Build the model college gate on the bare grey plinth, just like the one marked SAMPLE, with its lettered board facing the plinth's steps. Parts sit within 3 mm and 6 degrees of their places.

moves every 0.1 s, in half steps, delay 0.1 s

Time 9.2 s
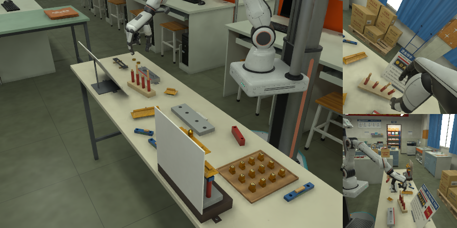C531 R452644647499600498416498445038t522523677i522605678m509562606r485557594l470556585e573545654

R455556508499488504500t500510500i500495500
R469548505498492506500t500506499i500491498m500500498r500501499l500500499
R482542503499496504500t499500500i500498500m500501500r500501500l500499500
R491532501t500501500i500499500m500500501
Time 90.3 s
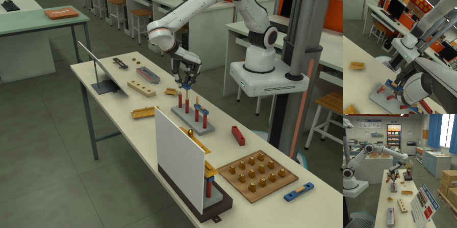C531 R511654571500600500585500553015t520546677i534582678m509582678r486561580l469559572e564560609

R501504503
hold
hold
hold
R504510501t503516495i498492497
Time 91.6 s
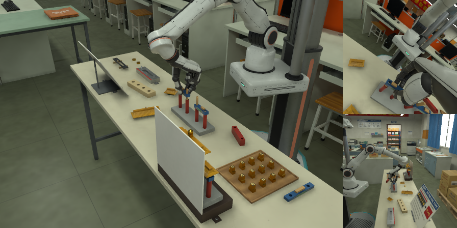C531 R512663571499600501586500551015t521546677i533583678m509582678r486561580l469559572e563562608

hold
hold
R499498502
R499502502
R500506500
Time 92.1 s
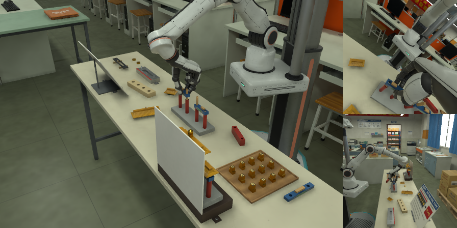C531 R511663571499600501586500551015t521546677i533583678m509582678r486561580l469559572e563562608

R502506501
R501504503
R501502503
R501502503
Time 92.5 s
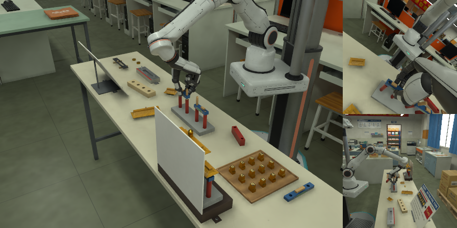C531 R511665571499600501586500551015t521546677i533583678m509582678r486561580l469559572e562563607

hold
hold
hold
R501506503
R502514501
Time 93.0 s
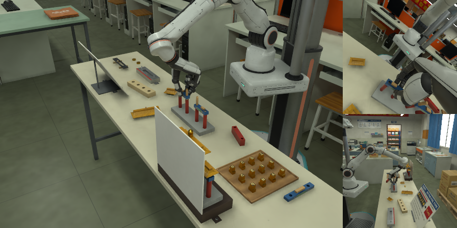C531 R511666571499600501586500551015t521546677i533583678m509582678r486561580l469559572e562563607

R502512501
hold
hold
Rt501508498i499496498m500496498
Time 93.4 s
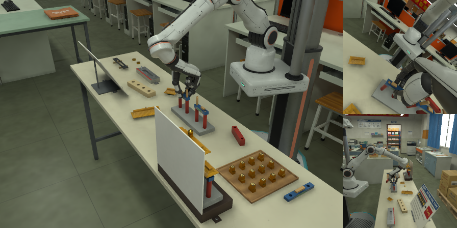C531 R511667570499600501586500551014t521546677i533583678m509582678r486561580l469559572e562564607

Rt500501500i500499500m500499500
Rt500499500i500501500m500501500
Rt500499500i500502500m500502500
Rt500499500i500502500m500503500
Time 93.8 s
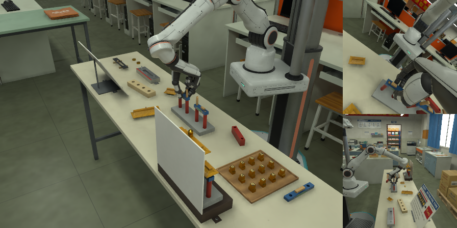C531 R511667570499600501586500551018t521544677i533584678m509583678r486561580l469559572e562564607

Rt500498500i500503500m500503500
Rt500493500i500508500m500510500r500497504l501498504
Rt500495500i500508500r500496505l500498505
Rr500498509l501498508
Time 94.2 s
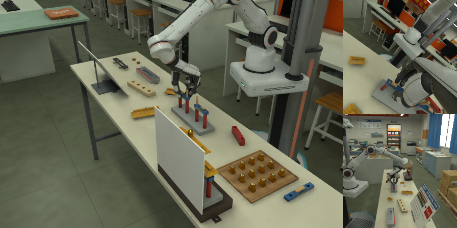C531 R511668570499600501586500551030t521539677i533590678m509591678r486559582l469557575e562564607

Rr500500506l501499506
Rr500500503l500500504
Rr500500503l500500502
R501488503r500500503l500500502
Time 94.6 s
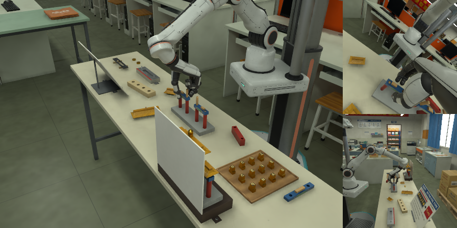C531 R511668570499600501586500551034t521538677i533594678m509594678r486558589l469556582e562564607

R501470503r500500503l501500502
R498456512500496500500r500499502
R494450532500490500500r500499502l501499501
R486464554501482498500
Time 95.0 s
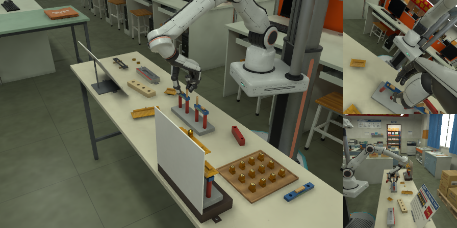C531 R511661572499600501585501553034t521538677i533594678m509594678r486557593l470556584e563562608

R477486577503474497500
R472506592503470497500
R473516596503468497500
R473520594505468497500
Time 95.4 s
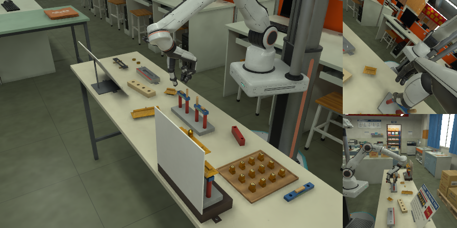C531 R506659589501600501572499569034t521538677i533594678m509594678r486557594l470555584e565557614

R473524590505468497500
R475530589505468497500
R474534591504468499500
R478534579504472499500
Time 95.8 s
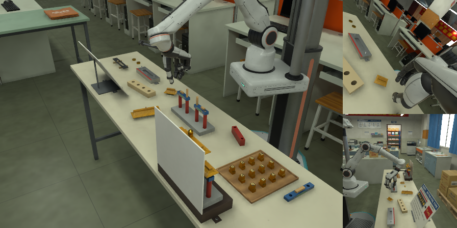C531 R500665609503600503553496585034t521538677i533594678m509594678r486557594l470555584e565555619

R482536568504476499500
R485540552504482501500
R491540535504488501500
R498536520
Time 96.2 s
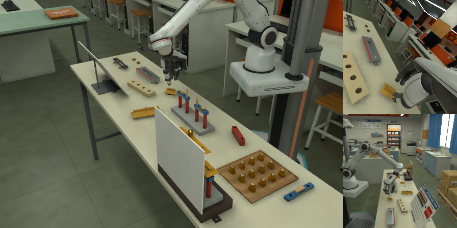C531 R495674622503600505538495592034t521538677i533594678m509595678r486557594l470555584e564554623

R501526509
R501516503
hold
hold
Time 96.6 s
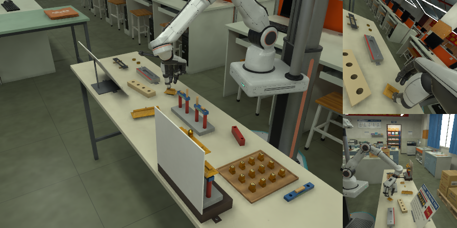C531 R495679623503600506537494593034t521538677i533594678m509595678r486557594l470555584e562556622

hold
R502512501
R502524501
R502528501
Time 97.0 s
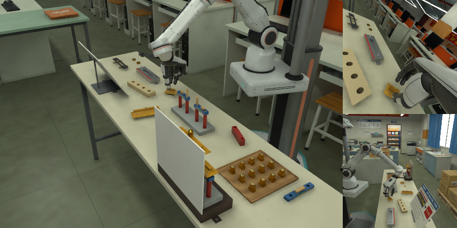C531 R495682623503600506537494593034t521538677i533594678m509595678r486557594l470555584e560557622

R502524501
R502520501
R502512501
R501504503
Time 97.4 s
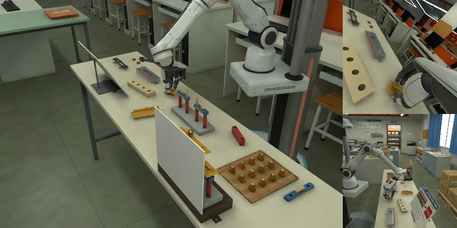C531 R495686623503600506537494593034t521538677i533594678m509595678r486557594l470555584e559559621

R501500503
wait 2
Rt501507500i500496500m500494500
hold
Rt500506500i500495500m500494500
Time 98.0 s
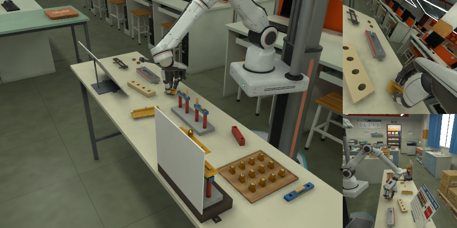C531 R495687623503600506537494593028t521542677i533591678m509591678r486557594l470555584e558559621

Rt500506500i500495500m500494500
Rt500505500i500495500m500494500
Rt500506500i500495500m500494500
Rt500506499i500495500m500494499
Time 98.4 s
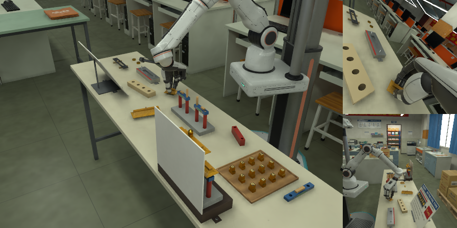C531 R495687623502600506537494593014t522549677i533585678m509584678r486557594l470555584e558559621

Rt500506499i500495500m500494499
Rt500501499i500495500m500498499
Rt500505498i500499499m499497498
Rt501512496i499497498m499495497r500501497l500501497
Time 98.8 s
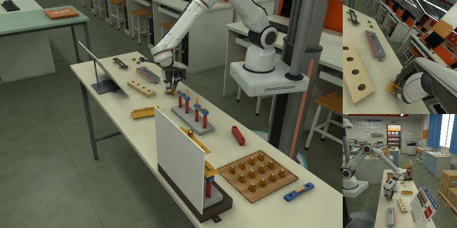C531 R495686623502600506537494593009t521550677i534581679m509581678r486557594l470555584e558559621

Rt501517495i499495498m499493497r500500496l501500496
R502494501t501517495i499494498m500492497r500500496l501501496
R502484501t501516495r500500496l501501496
R501476503i498493497r500500496
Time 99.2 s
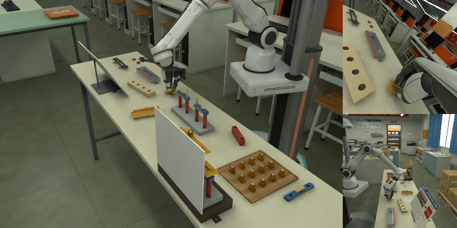C531 R495686623503600506537494593007t522553676i534582678m509582678r486557589l470556580e558559621

R501470503t501515495m499491496r500501496l500501497
R501472503r500501496l500501497
R502478501
R502486501r499501496l500501497
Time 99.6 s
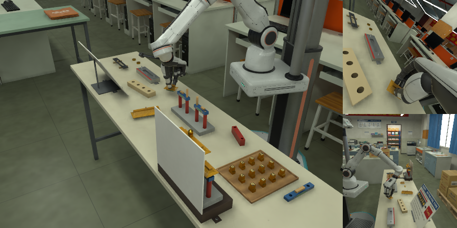C531 R495680623502600506537494593007t521553676i533581677m509581678r486558584l470558576e561557622

hold
hold
Ri499494498r500502498l500501498
hold
R503488499
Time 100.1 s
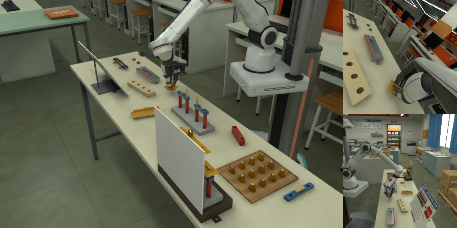C531 R495679623503600506537494593007t521553676i533581678m509581678r486559580l469559572e561556622

R504470495498502499500
R509456480496508501500
R517448461492518499500
R523444442489526501500
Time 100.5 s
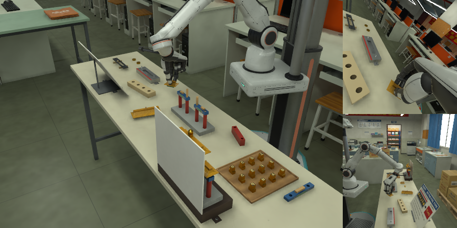C531 R496672619502600503541496591007t521553676i533581678m509581678r486560580l469560572e564554623

R525444430485530501500
R529448423483532501500
R529452423485532501500
R529456423484532503500
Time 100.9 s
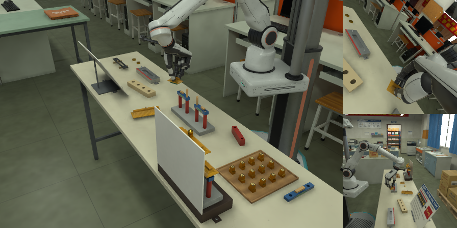C531 R502661603501600493561505579007t521553676i533581678m509581678r486560580l469560572e568552623

R531460424482532503500
R529468430484530503500
R526476435486528504500
R524488445486524504500
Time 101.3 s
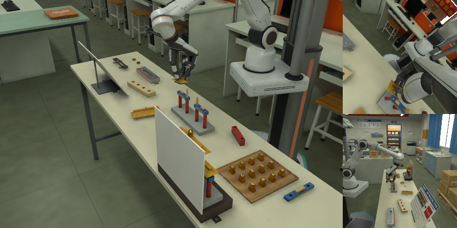C531 R507653586494598484577515562007t521553676i533581678m509581678r486560580l469560572e572549622

R521500456488518504500
R513510473493512502500
R506518487
R503516499
